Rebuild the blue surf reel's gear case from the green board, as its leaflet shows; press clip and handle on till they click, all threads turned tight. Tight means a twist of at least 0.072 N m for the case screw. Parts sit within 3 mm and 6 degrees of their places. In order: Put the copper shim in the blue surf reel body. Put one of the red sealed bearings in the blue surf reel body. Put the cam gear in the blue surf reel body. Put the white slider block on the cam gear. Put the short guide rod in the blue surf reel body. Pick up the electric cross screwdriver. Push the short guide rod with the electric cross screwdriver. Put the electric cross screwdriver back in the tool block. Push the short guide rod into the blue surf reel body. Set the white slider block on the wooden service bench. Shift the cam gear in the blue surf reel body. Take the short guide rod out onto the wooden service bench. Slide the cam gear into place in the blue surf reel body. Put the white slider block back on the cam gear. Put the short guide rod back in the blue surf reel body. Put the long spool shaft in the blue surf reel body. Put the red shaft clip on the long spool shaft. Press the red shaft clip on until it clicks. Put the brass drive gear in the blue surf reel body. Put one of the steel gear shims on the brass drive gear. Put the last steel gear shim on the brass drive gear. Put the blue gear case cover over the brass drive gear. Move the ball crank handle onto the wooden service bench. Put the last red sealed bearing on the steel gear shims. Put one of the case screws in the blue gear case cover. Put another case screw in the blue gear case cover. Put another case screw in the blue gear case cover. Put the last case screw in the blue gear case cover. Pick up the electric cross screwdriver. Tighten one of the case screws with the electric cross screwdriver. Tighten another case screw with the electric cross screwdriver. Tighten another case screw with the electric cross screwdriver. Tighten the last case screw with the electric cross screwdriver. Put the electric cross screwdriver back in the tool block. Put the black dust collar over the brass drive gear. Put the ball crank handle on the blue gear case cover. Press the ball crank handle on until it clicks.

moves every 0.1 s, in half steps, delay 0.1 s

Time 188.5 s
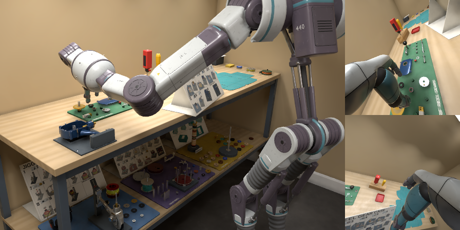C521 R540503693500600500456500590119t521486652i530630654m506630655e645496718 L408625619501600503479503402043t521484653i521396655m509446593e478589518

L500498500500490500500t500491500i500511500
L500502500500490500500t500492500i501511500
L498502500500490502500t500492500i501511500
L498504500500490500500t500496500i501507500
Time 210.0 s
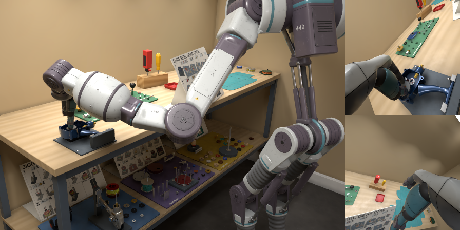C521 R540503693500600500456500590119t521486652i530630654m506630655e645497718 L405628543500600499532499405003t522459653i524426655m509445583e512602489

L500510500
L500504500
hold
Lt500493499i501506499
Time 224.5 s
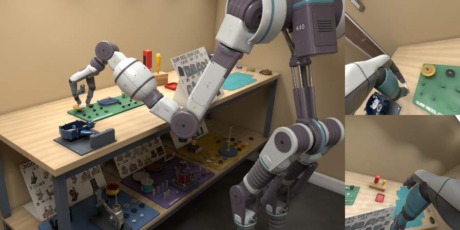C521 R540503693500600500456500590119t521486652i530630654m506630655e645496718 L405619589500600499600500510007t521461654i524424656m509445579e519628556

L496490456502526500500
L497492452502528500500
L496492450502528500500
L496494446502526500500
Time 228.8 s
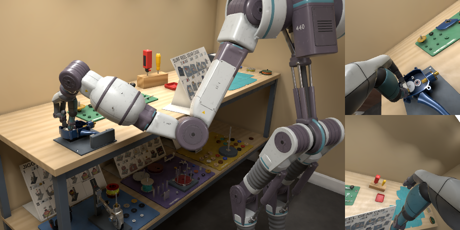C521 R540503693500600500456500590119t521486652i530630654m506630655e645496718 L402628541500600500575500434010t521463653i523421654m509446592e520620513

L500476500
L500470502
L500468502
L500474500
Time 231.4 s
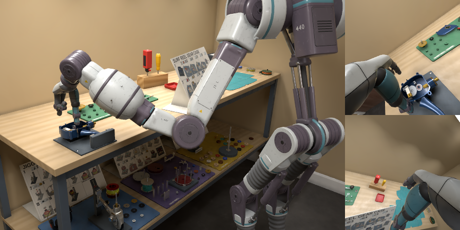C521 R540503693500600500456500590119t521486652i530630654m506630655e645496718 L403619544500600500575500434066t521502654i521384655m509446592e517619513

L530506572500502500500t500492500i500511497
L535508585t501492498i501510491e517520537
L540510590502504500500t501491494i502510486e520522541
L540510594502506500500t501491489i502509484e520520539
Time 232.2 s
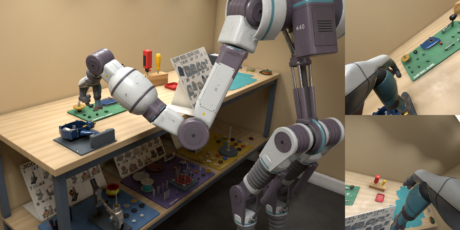C521 R540503693500600500456500590119t521486652i530630654m506630655e645496718 L418623579500600499572500431030t524478638i525411636m509446592e524627527

L540512594502506500500t500490498e514512540
L540514594502508500500i501505500e514512540
L541512596500508500500t500494500i500504500e512510540
L541514596500510500500t500494500e510510541
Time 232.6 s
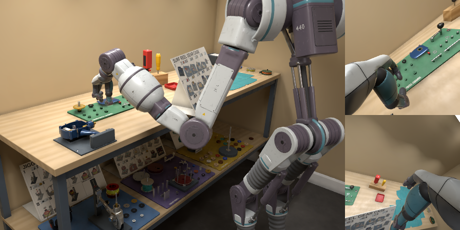C521 R540503693500600500456500590119t521486652i530630654m506630655e645496718 L428626602500600500568500427013t524467633i526421636m509446592e528630537

L541514596502510500500t500502500e510510543
L540516590502510500500t500501499i501504498m500500499e510508541
L537512585502512500500t500501500i500501500m500500501e507506537
L532512573502512500500t500497500
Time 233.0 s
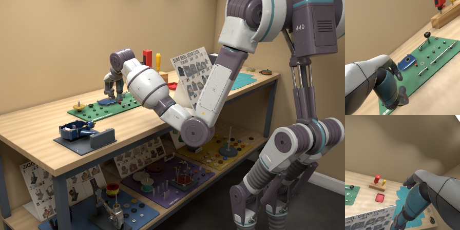C521 R540503693500600500456500590119t521486652i530630654m506630655e645496718 L437629622500600500563500422010t524466633i527425635m509446592e530632546

L528512562502510500500t500496501i500498501
L521510547500510500500t500495500i500499500
L515508534500510500500t500499499i500501499m500500499
L505504517502506500500t500499500i500500499
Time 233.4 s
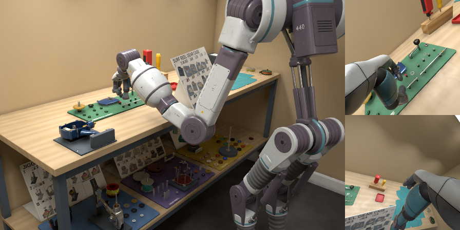C521 R540503693500600500456500590119t521486652i530630654m506630655e645496718 L442631634500600500557500418007t524462633i527424636m509446593e530632550

L503502506t500499500
Li500499500
L500500500500502500500m500500501
Li500500501
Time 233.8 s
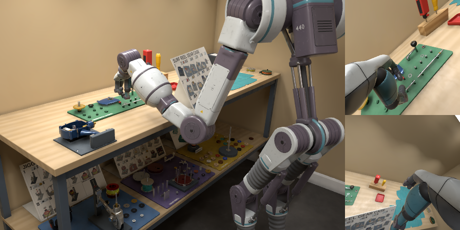C521 R540503693500600500456500590119t521486652i530630654m506630655e645496718 L443632636500600500555500416005t524461633i527424635m509446592e530632550

hold
hold
L507526505500504500500
L512548510500508500500
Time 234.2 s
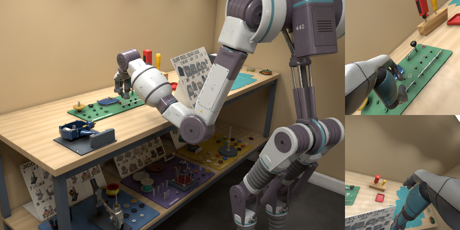C521 R540503693500600500456500590119t521486652i530630654m506630655e645496718 L443632636500600500554500416005t524460633i527424636m509446593e529632550

L509546506500508500500
L502530502
L500518500
L500508500
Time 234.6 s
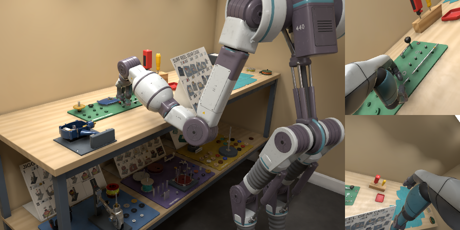C521 R540503693500600500456500590119t521486652i530630654m506630655e645496718 L444641637500600500550500413005t524460633i527424636m509446593e532633548

Le505502507
hold
hold
L500500500t500498500i500502500
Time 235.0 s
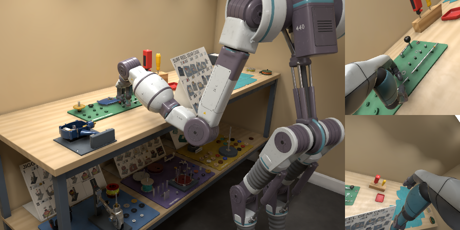C521 R540503693500600500456500590119t521486652i530630654m506630655e645496718 L444641638500600500550500413005t524460633i527424636m509446593e533633549

Lt500495500i501505500
hold
Lt500496500i501505500
Lt500497500i500505500
Lt500497500i500505500
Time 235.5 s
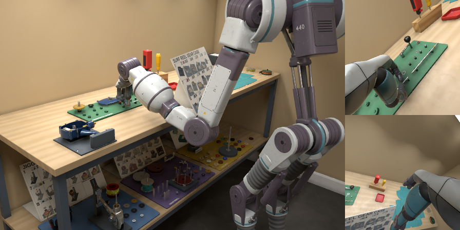C521 R540503693500600500456500590119t521486652i530630654m506630655e645496718 L444641638500600500550500413000t524456633i528429636m509446593e533633549

Lt500501500i500501500
Lt500499498i500501498m500500498
Lt501496497i501503497m500501496
Lt501494497i501505497
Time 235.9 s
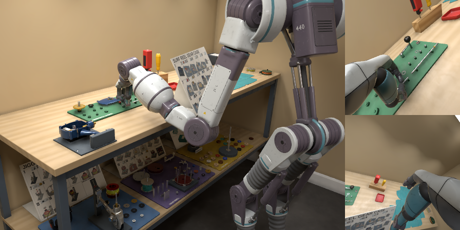C521 R540503693500600500456500590119t521486652i530630654m506630655e645496718 L444641638500600500550500413000t524455633i528432635m509446593e533633549

Lt501496498i501504498m500500496
L500496500t500495498i501505498m500500496
L500488500m500500496
L502478500i501506497m500500496
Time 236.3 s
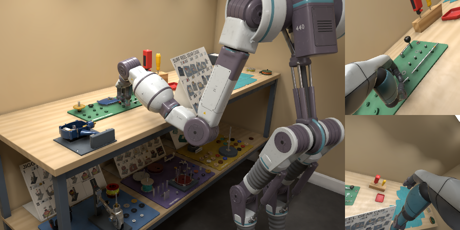C521 R540503693500600500456500590119t521486652i530630654m506630655e645496718 L444641638500600500550500413000t525453632i528433635m509446588e533633549

L502472498m500500496
L500468498
L498466500t501495498i501506497m500500496
L500476500
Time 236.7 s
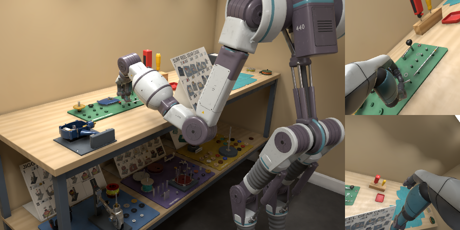C521 R540503693500600500456500590119t521486652i530630654m506630655e645496718 L444635637500600500550500413000t524453632i528434634m509446583e531633549

L500490500
Lm500498498
hold
hold
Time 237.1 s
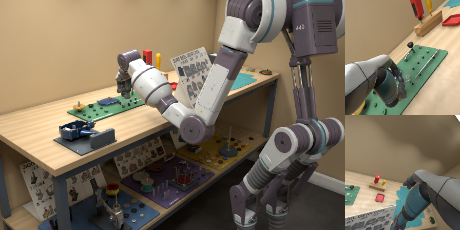C521 R540503693500600500456500590119t521486652i530630654m506630655e645496718 L444632637500600500550500413000t525453632i528434635m509445579e529632550

L497496496500498500500
L496492491500496502500
L490490478500496502500
L483492463501496504500
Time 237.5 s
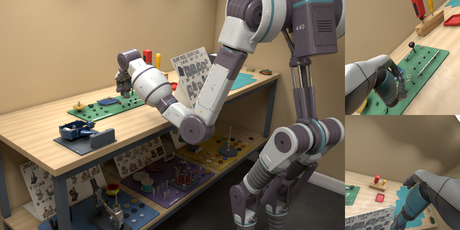C521 R540503693500600500456500590119t521486652i530630654m506630655e645496718 L444631636499600500551501414000t525453632i528434635m509444579e529632549

L475490446503494506500
L469490433503494506500e508500466
L463490422501494506500e503498463
L459492412501494506500e502494457
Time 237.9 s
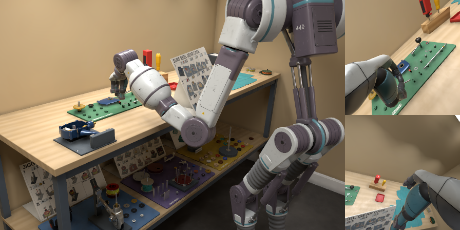C521 R540503693500600500456500590119t521486652i530630654m506630655e645496718 L436629621495600502555505417000t525453632i528434635m509444579e530632541

L458492408501492506500
L456492407501492506500
L456494407501492506500
L456494407501492506500e500492459
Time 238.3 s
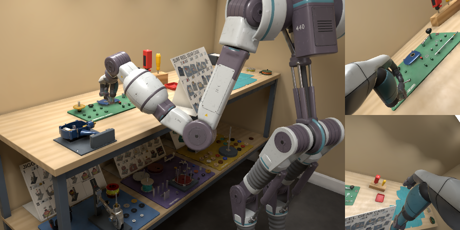C521 R540503693500600500456500590119t521486652i530630654m506630655e645496718 L428627604491600503559508420000t525453632i528434635m509444579e530630533

L458496406499494506500e501492463
L458496408499494506500
L456494407499492506500
L455496405501492506500
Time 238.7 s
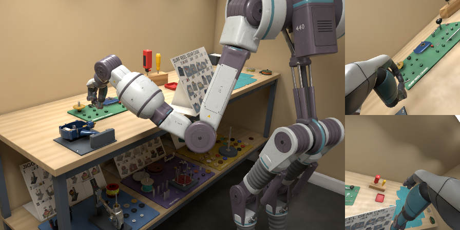C521 R540503693500600500456500590119t521486652i530630654m506630655e645496718 L418626584487599503563511423000t525453632i528434635m509444579e531629525

L455498405501492506500e498490468
L458498408499492506500e497490474
L459496414499494506500e495488474
L462498418499494506500
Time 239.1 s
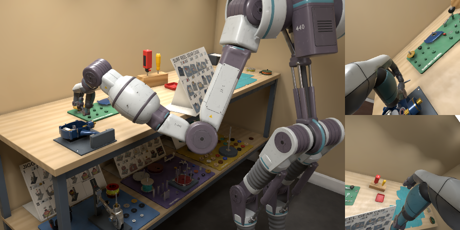C521 R540503693500600500456500590119t521486652i530630654m506630655e645497718 L409625563482598503566514426000t525453632i528434635m509444579e530626517

L466500427499492506500
L472500438499492506500
L479502453499494506500
L483502467499496506500
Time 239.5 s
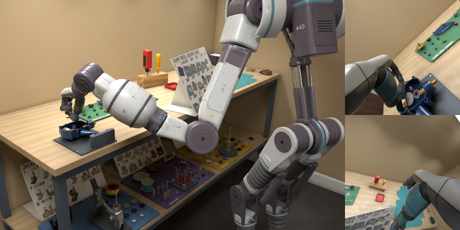C521 R540503693500600500456500590119t521486652i530630654m506630655e645496718 L402625548478598502569517430000t525453632i528434635m509444579e529624512

L493502483
L497502494500498502500
hold
L500500500
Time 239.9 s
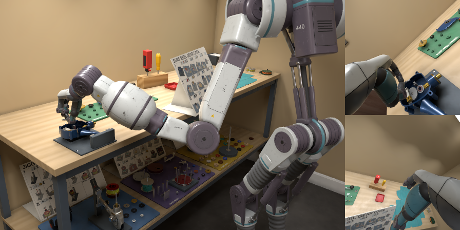C521 R540503693500600500456500590119t521486652i530630654m506630655e645496718 L400626545476597502570519431000t525453632i528434635m509444579e529623511

hold
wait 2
L500510500
L500520500
L500522500
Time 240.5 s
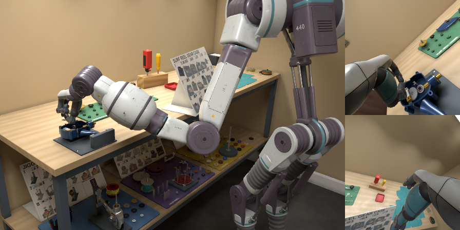C521 R540503693500600500456500590119t521486652i530630654m506630655e645496718 L400626545476597502570519431000t525453632i528434635m509444579e530624511

L500516500
L500514500500498502500e506508511
L500512500
L500508500500500500500
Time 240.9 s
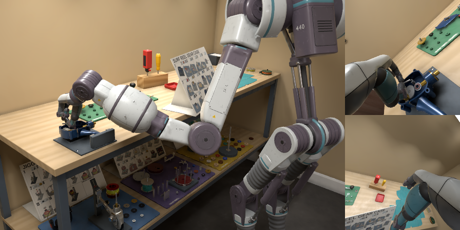C521 R540503693500600500456500590119t521486652i530630654m506630655e645496718 L400630545475597502570519431000t525453632i528434635m509444579e531625512

L500502500
hold
hold
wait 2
L502500502
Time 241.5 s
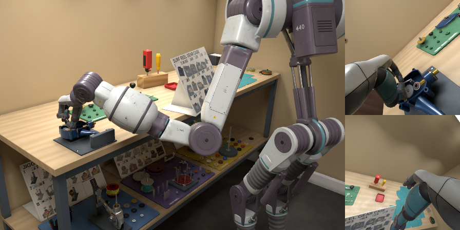C521 R540503693500600500456500590119t521486652i530630654m506630655e645496718 L400631545475597502570519431000t525453632i528434635m509444579e532625513

L503500504t501496499i501505498
Lt500499499i500502499
Lt500501500i500499500
hold
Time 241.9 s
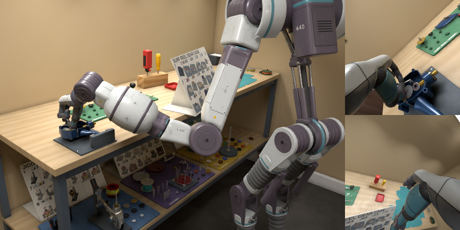C521 R540503693500600500456500590119t521486652i530630654m506630655e645496718 L400631545475597502570519431000t525453633i528434635m509444579e532625513

Lt500501500i500498500
Lt500502500i500498500m500500501
Lt500505500i499493500m500501505
Lm500500507
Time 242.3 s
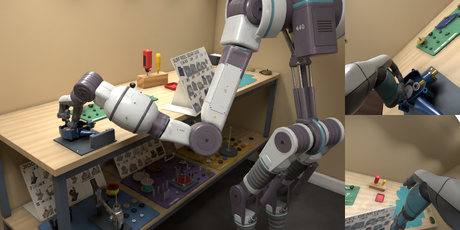C521 R540503693500600500456500590119t521486652i530630654m506630655e645496718 L400631545475597502570519431000t524455633i528432635m509444579e532625513

Lt500502501m500500507
Lm500500507
L500498500m500501506
L500494500m500501505
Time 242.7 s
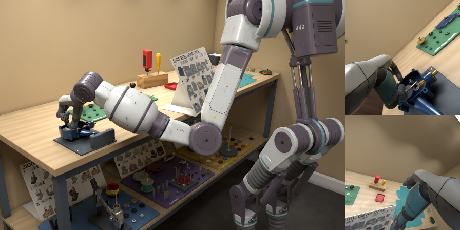C521 R540503693500600500456500590119t521486652i530630654m506630655e645496718 L400631545475597502570519431002t524458633i527426635m509445588e532625513

L500488500
L500476500m500500502
L500466500
L500454500
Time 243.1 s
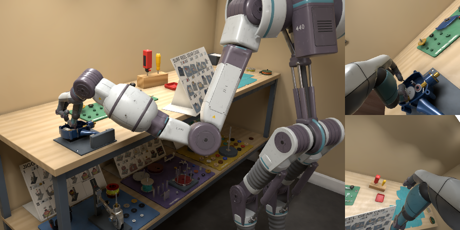C521 R540503693500600500456500590119t521486652i530630654m506630655e645496718 L400627545475597502570519431001t524458634i527426635m509446592e531625512

L500452500e481490496
L500466500e484494501
L500486500
L500498500
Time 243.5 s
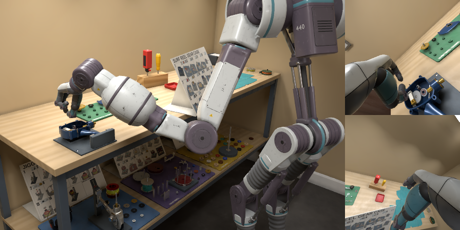C521 R540503693500600500456500590119t521486652i530630654m506630655e645496718 L400619545475597502570519431001t524458634i527426635m509446593e528623511

hold
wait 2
Lt504498501i499495503m499500501
Lt529485502i498472511m499501518
Lt551465493i500433507m497464555
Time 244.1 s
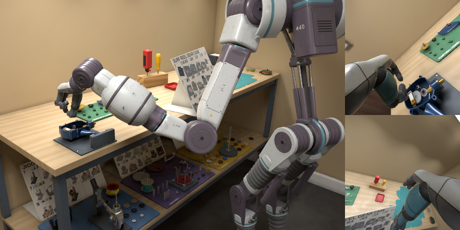C521 R540503693500600500456500590119t521486652i530630654m506630655e645496718 L400619545475597502570519431002t527457634i526423637m508446594e527623511

Lt554446477i504412487m497400554
Lt531437462i509427475m499374518
Lt500444460i511461476m501403484
Lt486465475
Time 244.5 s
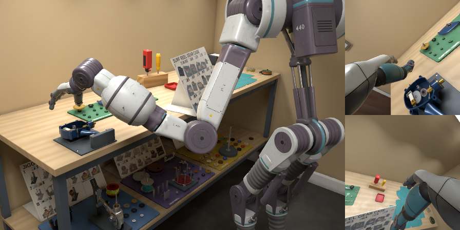C521 R540503693500600500456500590119t521486652i530630654m506630655e645496718 L400619546475597502570519431041t587388602i533326624m506327641e527623511

Lt488485490i503502502m500491493
Lt496506506i493528524m499524514
Lt495526514i489568537m499582519
Lt482544516i490601528m501619480
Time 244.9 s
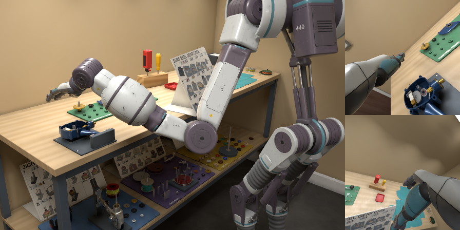C521 R540503693500600500456500590119t521486652i530630654m506630655e645496718 L400619545475597502570519431021t574377597i532338636m506332643e527623511

Lt467555505i497588510m503598449
Lt463548494i501553497m502548447
Lt475529493
Lt486515496i500506498m501503491
